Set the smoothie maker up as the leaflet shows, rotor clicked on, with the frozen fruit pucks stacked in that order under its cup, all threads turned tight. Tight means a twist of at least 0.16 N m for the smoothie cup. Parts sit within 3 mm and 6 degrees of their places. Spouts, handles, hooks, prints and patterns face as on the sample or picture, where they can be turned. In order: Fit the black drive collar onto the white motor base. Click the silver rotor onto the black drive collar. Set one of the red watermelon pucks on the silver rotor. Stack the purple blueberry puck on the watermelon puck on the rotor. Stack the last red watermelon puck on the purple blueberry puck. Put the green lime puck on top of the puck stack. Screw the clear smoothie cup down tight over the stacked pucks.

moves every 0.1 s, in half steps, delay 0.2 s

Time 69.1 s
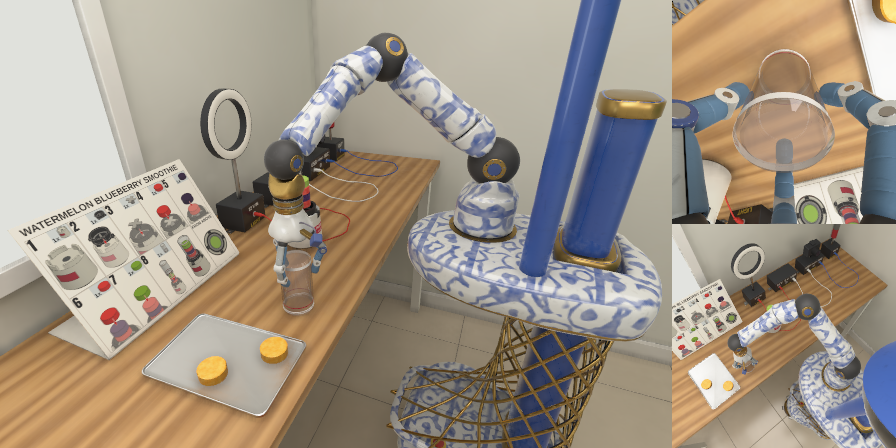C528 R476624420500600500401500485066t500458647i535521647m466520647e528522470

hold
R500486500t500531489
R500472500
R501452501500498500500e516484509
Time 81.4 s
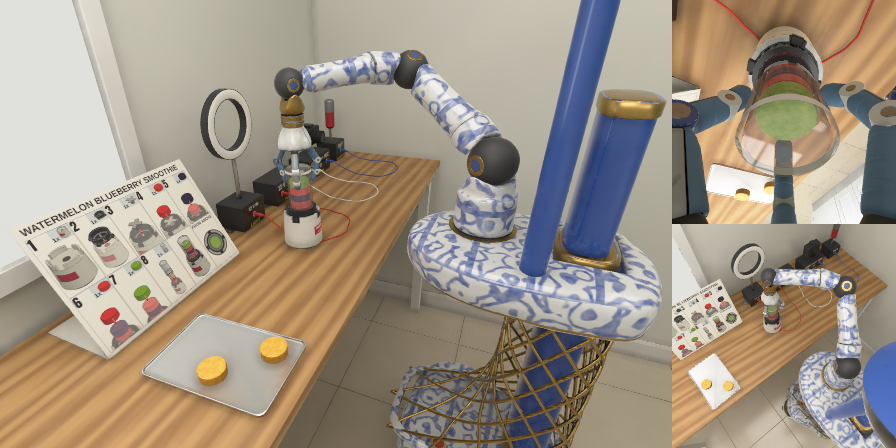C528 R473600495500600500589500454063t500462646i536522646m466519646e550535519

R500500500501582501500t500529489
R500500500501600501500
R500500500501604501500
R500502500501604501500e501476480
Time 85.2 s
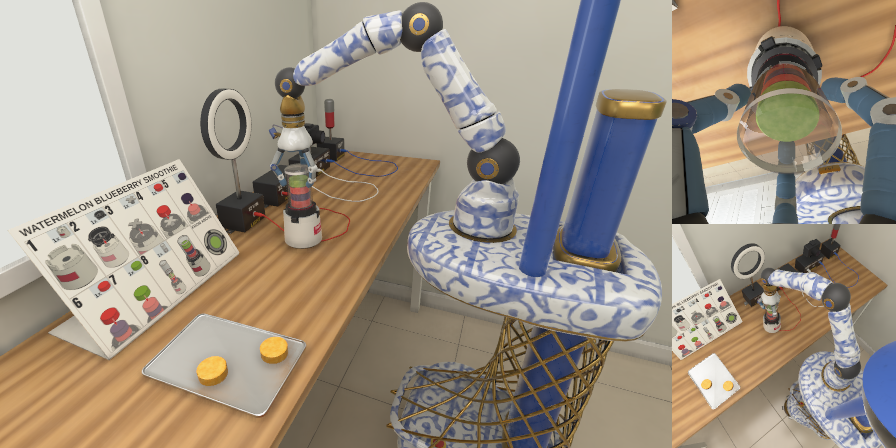C528 R473600495500600500596500528068t500459646i541520647m467522646e548509481

R522430494507500520500t500488500i508506500m488505500
R532428491510500529500t500485500i512509500m483507500
R538434488511500533500t500484500i512509500m484507500
R539442487511498533500i507506499
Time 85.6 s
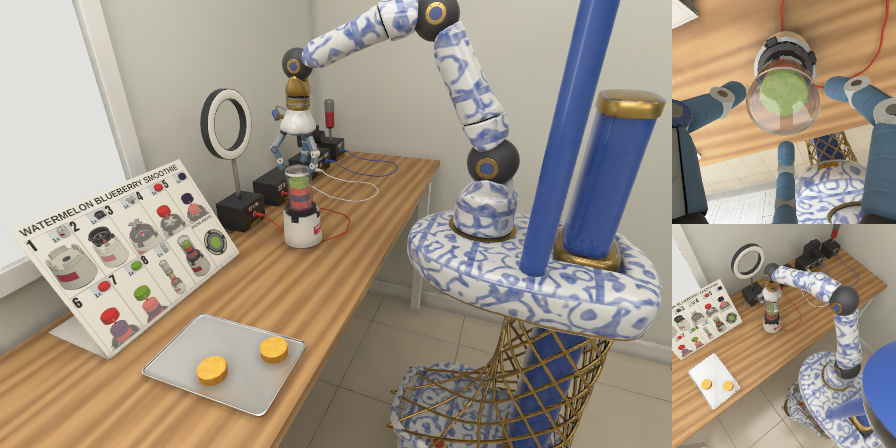C528 R475585494488599504595511528085t500450646i546524647m459526646e563500473

R535454488508498530500m495502500
R529466490508500527500i500501500
R519480494506500522500
R511490498503500513500
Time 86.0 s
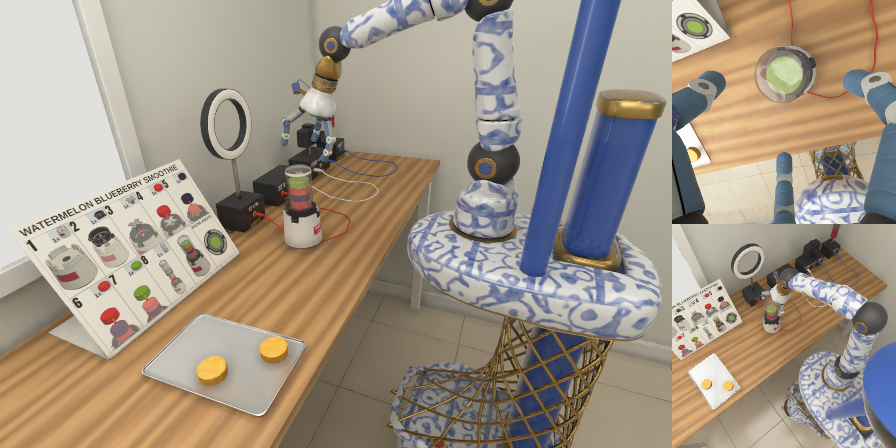C528 R482574492466593511591529531109t500438646i555531646m446531646e579495463

R504496502502500506500
hold
hold
R500500500
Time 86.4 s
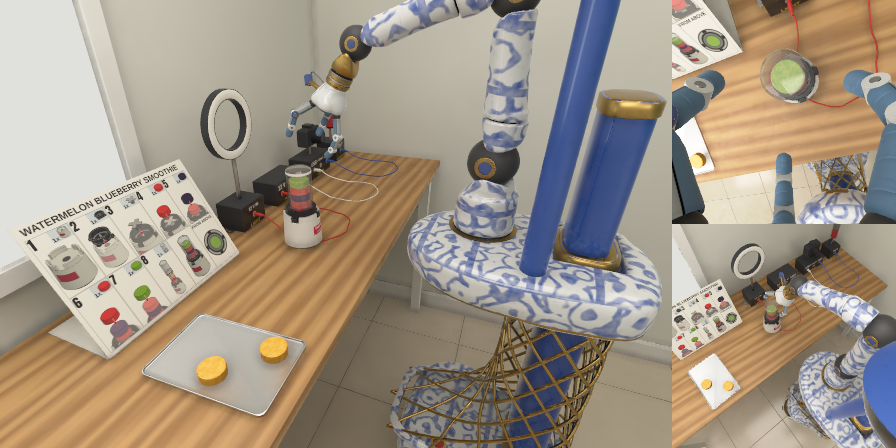C528 R485571491455588514587539532110t500437646i554532647m446531646e587494457

hold
hold
hold
hold
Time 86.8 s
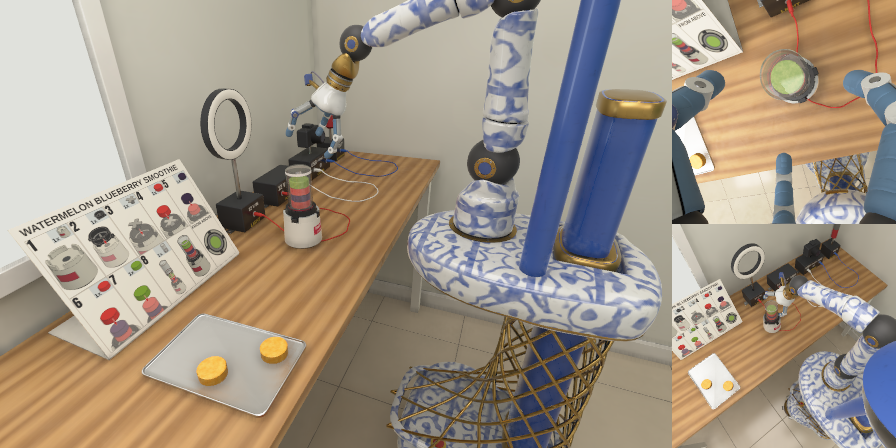C528 R485571491455588514587539532110t500437646i554532647m446531646e587494457

hold
hold
hold
hold
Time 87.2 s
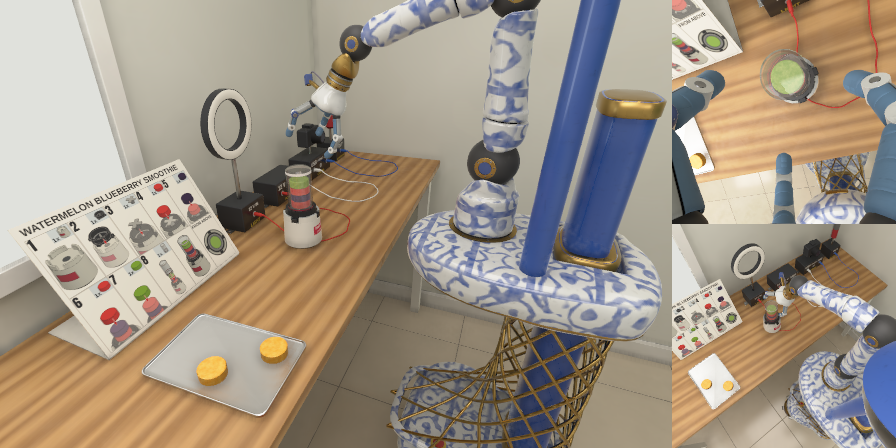C528 R485571491455588514587538532110t500437646i554532647m446531646e587494457

done
